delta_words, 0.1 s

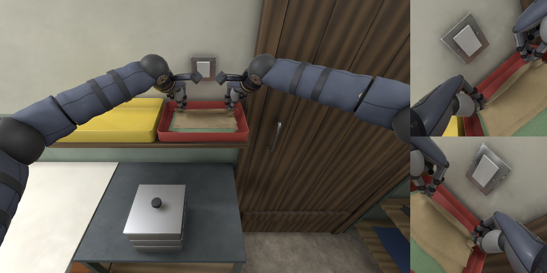R 96 343 576, -5 99 12, -22 -13 97, 0, tips 20 47 123, 26 58 127, 6 46 122, -10 43 56, -22 42 51. L -85 341 575, 5 99 13, -15 13 -98, 0, tips 14 -40 125, 24 -49 125, 6 -52 126, -10 -43 56, -22 -42 51. Base. Head 0 40. Camera 722, 0 64 77, 100 0 0

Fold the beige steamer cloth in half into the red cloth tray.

R up 7 near 6 tipnear 1 ccw 5t496508497i496487495m500499500r500500500l500500501 L up 8 near 7 tipnear 2t503484494i497507498m500507497r499500501l500500500 B500500500 E501500
